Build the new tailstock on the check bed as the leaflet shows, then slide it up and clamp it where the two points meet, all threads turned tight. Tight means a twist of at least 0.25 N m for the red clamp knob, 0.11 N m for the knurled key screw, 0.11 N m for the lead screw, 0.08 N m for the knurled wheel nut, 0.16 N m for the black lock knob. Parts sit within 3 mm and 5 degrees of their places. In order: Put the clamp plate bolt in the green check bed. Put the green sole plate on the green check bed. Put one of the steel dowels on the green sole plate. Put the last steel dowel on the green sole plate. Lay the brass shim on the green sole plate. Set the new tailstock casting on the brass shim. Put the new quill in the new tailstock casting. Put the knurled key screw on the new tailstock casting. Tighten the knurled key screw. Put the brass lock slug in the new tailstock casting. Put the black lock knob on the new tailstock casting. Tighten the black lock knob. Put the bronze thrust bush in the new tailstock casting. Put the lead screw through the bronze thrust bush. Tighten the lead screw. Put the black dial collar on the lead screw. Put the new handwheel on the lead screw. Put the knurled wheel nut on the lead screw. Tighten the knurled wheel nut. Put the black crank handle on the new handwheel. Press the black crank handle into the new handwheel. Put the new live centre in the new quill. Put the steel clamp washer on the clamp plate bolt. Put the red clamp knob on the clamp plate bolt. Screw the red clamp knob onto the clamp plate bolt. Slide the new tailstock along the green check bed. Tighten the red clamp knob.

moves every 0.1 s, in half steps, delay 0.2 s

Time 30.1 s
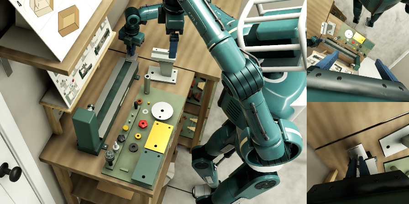C553 R485812556498600494590499457009e561749570 L520692455500600500503500400110e560666398

R500498500500500500500
R502498499496500500500
hold
hold
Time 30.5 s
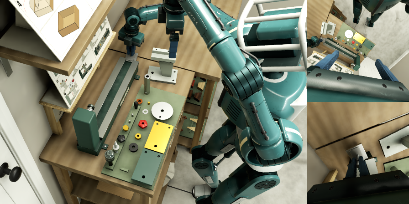C553 R485812556498600495590500457009e561749570 L520692455500600500503500400110e560666398

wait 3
R501500493
R500500489499498498500
R499500483
R497500479
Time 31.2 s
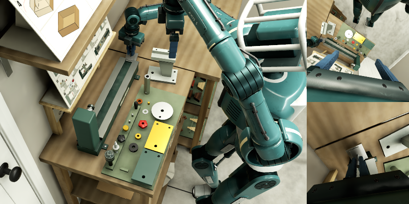C553 R485812556498600494590500457009e561749570 L520692455500600500503500400110e560666398

R500498500500500500500
R502498499496500500500
hold
hold
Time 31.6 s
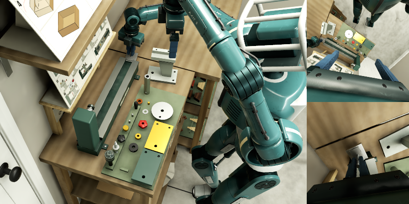C553 R485812556498600495591500458009e560749570 L520692455500600500503500400110e560666398

hold
R501498497
R503498497
R504500498497506499500
R504498500496512500500
R505498502496516500500
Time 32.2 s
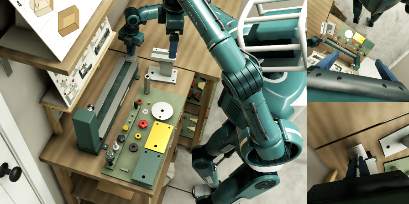C553 R485812556498600494590500457009e561749570 L520692455500600500503500400110e560666398

R504498505496514500500
R502498504497508499500
hold
R501496502
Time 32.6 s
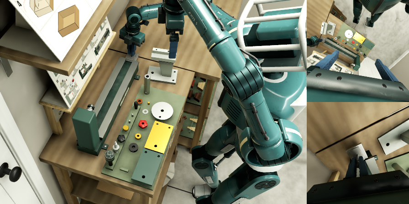C553 R486812557496599491586498449009e562749571 L520692455500600501503500400110e560666398

hold
hold
R499496503500502500500
hold
R499496503
